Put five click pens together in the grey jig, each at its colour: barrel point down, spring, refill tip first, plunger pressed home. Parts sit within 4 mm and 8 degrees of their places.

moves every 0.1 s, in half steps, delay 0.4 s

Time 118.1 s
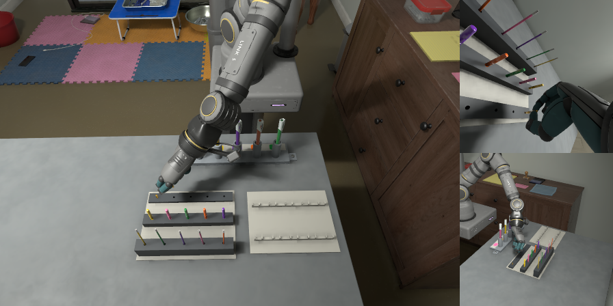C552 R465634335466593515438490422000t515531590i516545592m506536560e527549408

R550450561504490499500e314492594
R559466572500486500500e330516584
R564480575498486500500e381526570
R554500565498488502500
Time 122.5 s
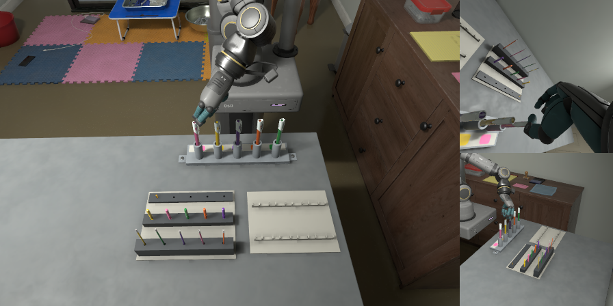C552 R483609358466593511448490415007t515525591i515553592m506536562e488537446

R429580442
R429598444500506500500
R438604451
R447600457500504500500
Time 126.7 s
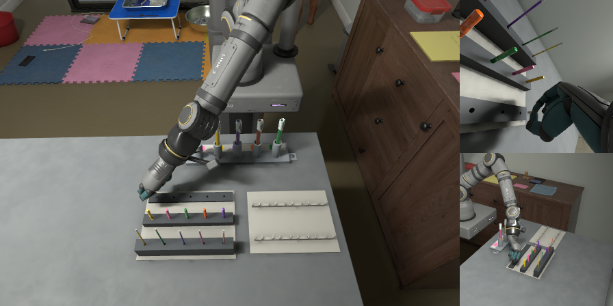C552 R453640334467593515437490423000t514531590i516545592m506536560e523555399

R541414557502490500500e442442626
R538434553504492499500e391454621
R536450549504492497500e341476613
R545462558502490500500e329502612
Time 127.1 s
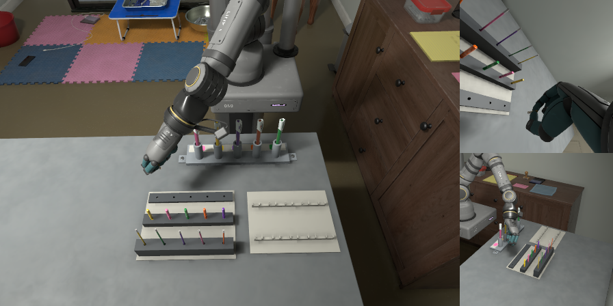C552 R459622341465593513440489420000t514531590i516545592m506536560e523544414

R558476574500484500500e350524607
R553490571498486502500e400528588
R541506557498490502500
R525514531
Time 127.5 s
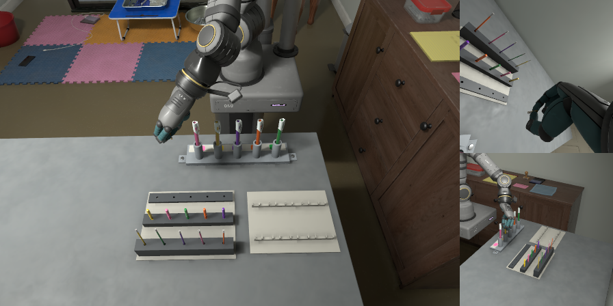C552 R467610351466593513445491417000t514531590i516544592m506536560e506535436

R512512512500498500500
hold
R500502500
hold
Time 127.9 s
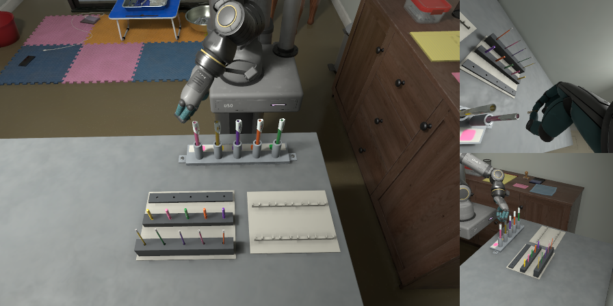C552 R475610362464593509452490413000t514531590i516544592m506536560e485539452

hold
R500504498498500498500
R500506498495500497500
R500508498
R500508498
R500510498
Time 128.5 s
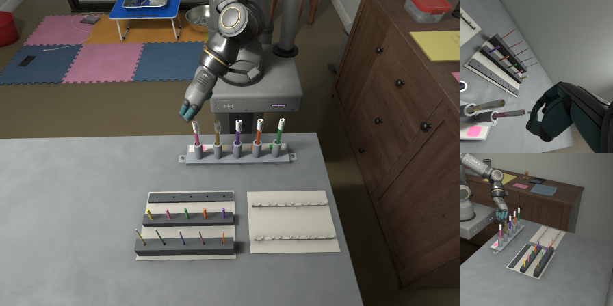C552 R476611363464593509453490413000t514531590i516544592m506536560e484539453

R500510498
R500510498
R500508500
R500506500
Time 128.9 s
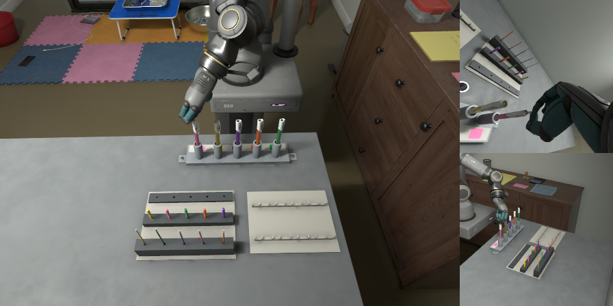C552 R477612363465594507452489413000t514531590i516544592m506536560e484539454

hold
hold
hold
Ri500499500
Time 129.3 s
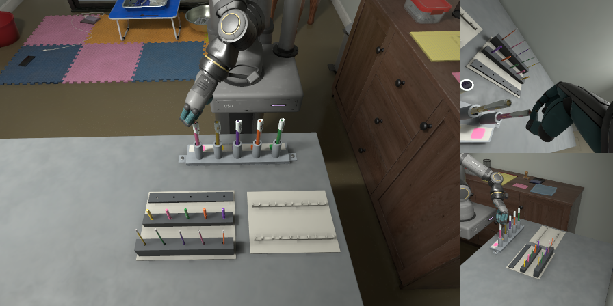C552 R477614363465594507452489413000t514531590i516544592m506536560e485539453

Rt501500500i500499500
Rt500499500i500501500
Rt500498500i500502500
Rt500497500i500503500
Rt500497500i500504500
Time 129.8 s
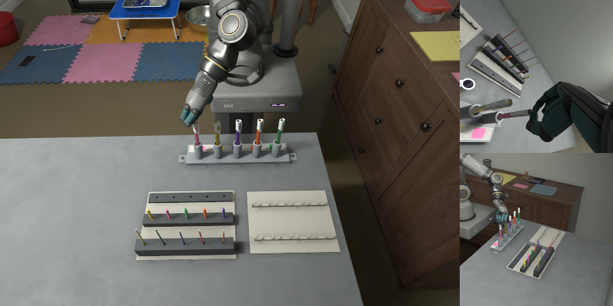C552 R477614363465594507452489413000t514531590i516545592m506536560e485539453

Rt500496500i499507499m500500501
Rt500498500
Ri499504500m500500502
hold
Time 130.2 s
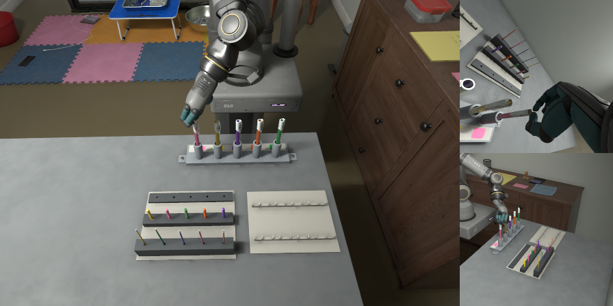C552 R477614363465594507452489413000t514529590i516547592m506536560e485539453

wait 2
R499488496
R501470490500504498500
R507462469495512497500
R517474437493524493500
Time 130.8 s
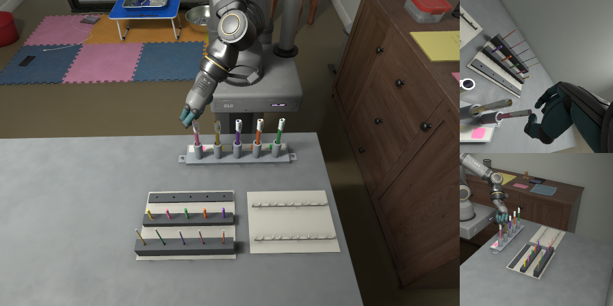C552 R477614363465594507452489413006t514526590i515553592m506536562e485539453

R525490409488534490500
R529498395486538488500
R530498390484540488500
R530498388482540489500
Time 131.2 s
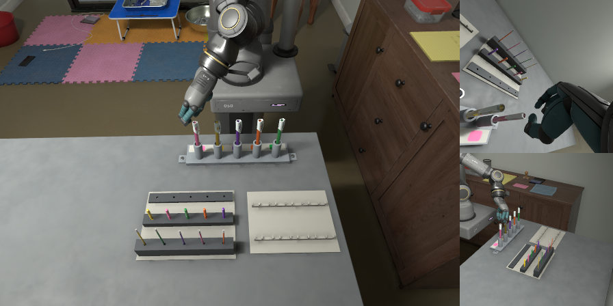C552 R477610361466594507450488414006t514526590i515553592m506536562e486539452

R530502386482540489500
R530506388484540488500
R530508390484540488500
R530508390484540488500
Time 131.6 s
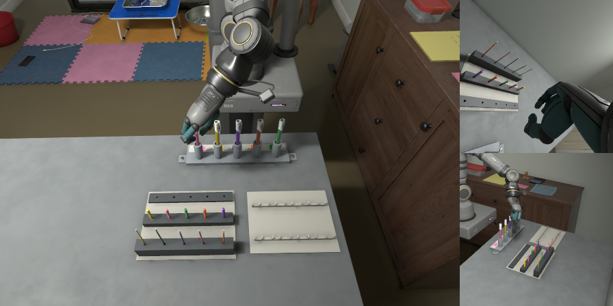C552 R482609344475596507431487429006t514526590i515553592m506536562e512535434

R529514397484536488500
R526524405486532490500
R521538426491522491500
R513548450493512495500
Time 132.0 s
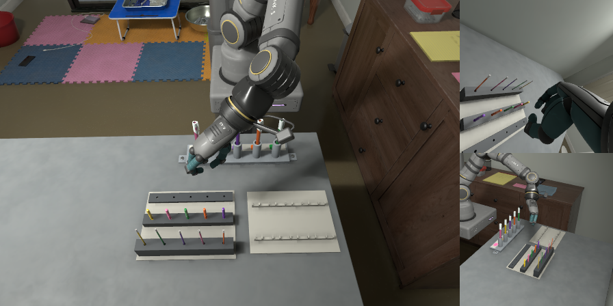C552 R488609324482598503414486450006t514526590i515553592m506536562e529547413

R508544473
R504526487
R501510496
R498500498
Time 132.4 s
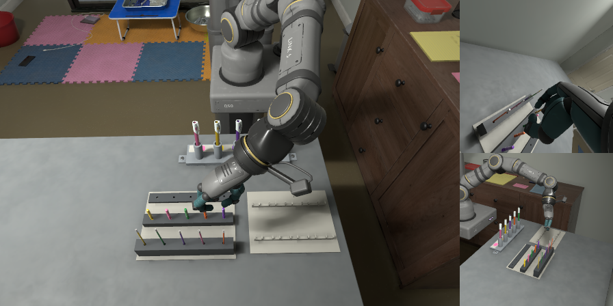C552 R493614307489599498405489470006t514526590i515553592m506536562e530562396

hold
hold
R499510494
R501522490
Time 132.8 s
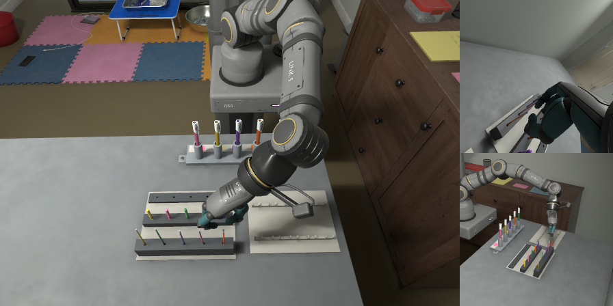C552 R494619303490599497405489472006t514526590i515553592m506536562e530567392

R501528492
R499524496
R500516500
R498510500
hold
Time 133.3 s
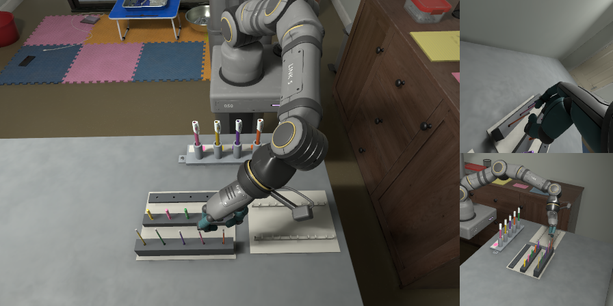C552 R494621302490599497405489472006t514526590i515553592m506536562e530568391

hold
hold
R500500500t500504500i500497500
Rt500506500i501495500
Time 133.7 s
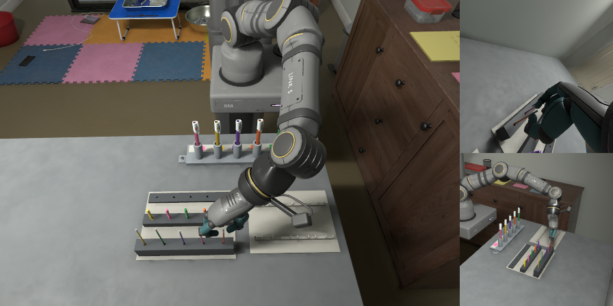C552 R495625301490599497405489472006t514526590i515553592m506536562e530570391

Ri501495500
Ri501495500
Rt500502500i500495500
Rt500502500i500495499
Rt500503500i500495499
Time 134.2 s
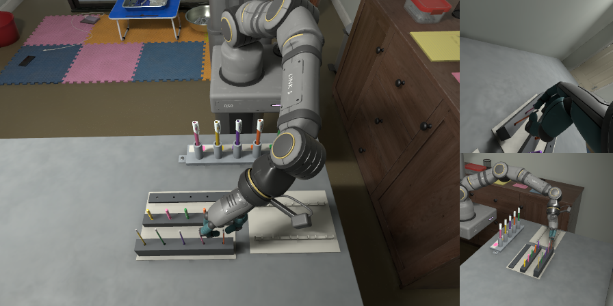C552 R495625301490599497405489472001t514530590i515550592m506536562e530570391

Rt500500499i500499499
Rm499500498
hold
Rt500502499i500498499
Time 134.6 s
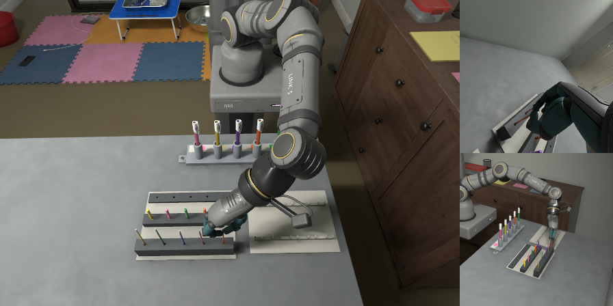C552 R495625301490599497405489472000t514532591i516545592m506536562e530570391

Rm500500498
hold
hold
R498480500t501501500
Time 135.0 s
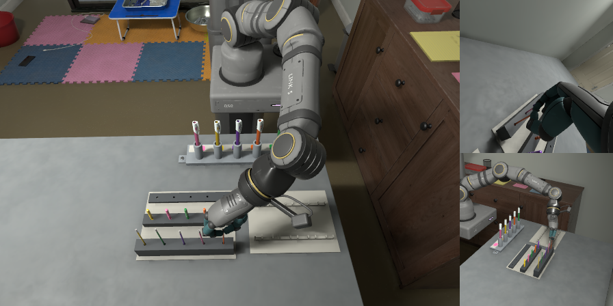C552 R495625301490599497405489472000t514532590i516545592m505536561e530570391

R498462500
R498444500
R498438502
R499434504
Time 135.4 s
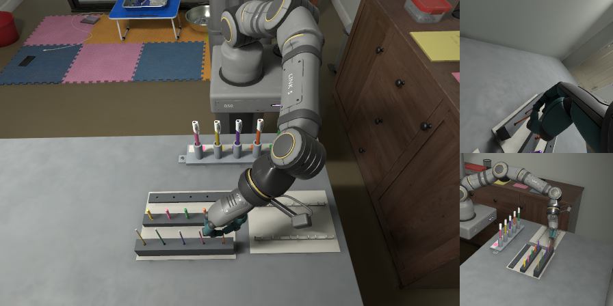C552 R495625301490599497405489472000t514532590i516544592m505536559e530570391

R502434514
R512436537500494500500
R522442566500490500500
R530446591500486500500
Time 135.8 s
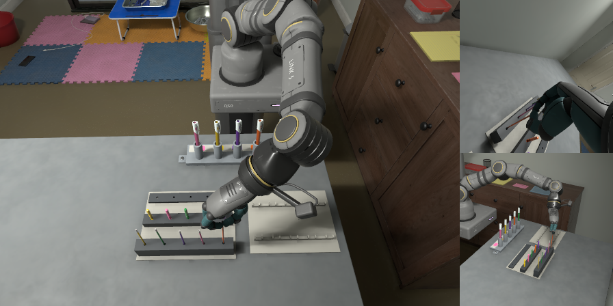C552 R495615302490599497405489472000t515532590i516544591m505536559e529568391

R532450604502484500500
R534452608502482500500
R535452610502482500500
R535452610502482500500
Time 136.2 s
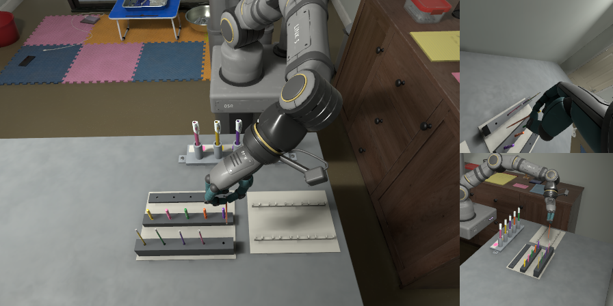C552 R497604309490599496406489468000t515532590i516544591m505536559e530559398

R535452610502482500500
R535456610502482500500
R532458608502478500500
R529464599502470500500
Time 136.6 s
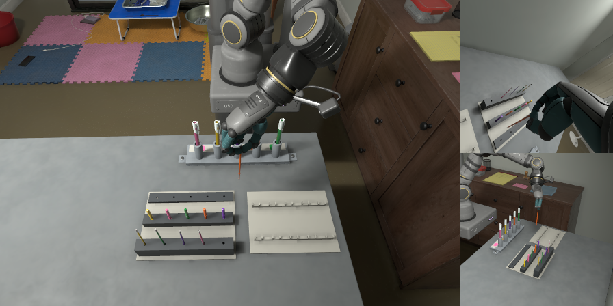C552 R504595329490599494410489458000t515532590i516544591m505536559e529543420

R525472585500464500500
R520482566500462502500
R515492548500462502500e414528523
R511508533500470502500
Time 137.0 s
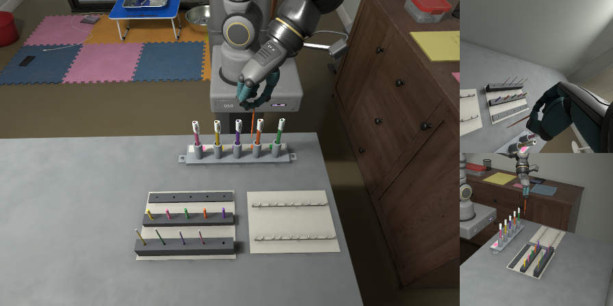C552 R511587349491599494416490446000t515532590i516544591m505536559e506535438

R507518523502478500500
R504518514
R503510506
hold
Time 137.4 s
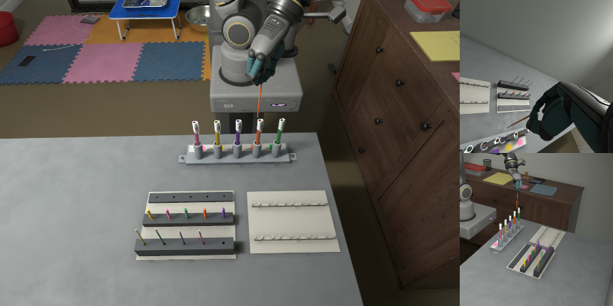C552 R514585360492599491432489428000t515532590i516544591m505536559e484539444

hold
hold
R498506502499500496500
R499514506497500494500
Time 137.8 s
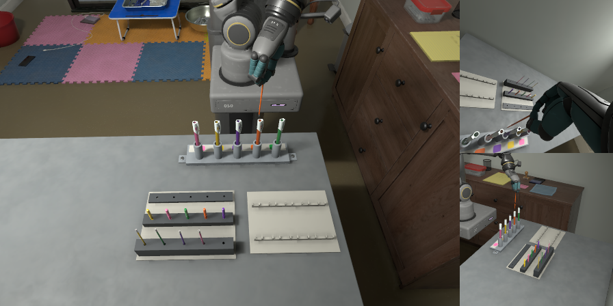C552 R515588363493599492437489423000t515532590i516544591m505536559e479541446

R499518506497500494500
R498520502499500496500
R498524500
R498526498
R500520498
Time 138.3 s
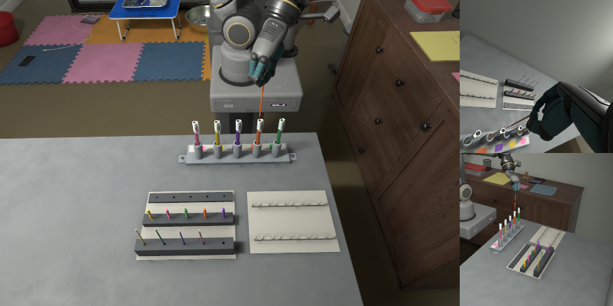C552 R515589363495599491437490423000t515532590i516544591m505536559e478541446

hold
hold
hold
hold
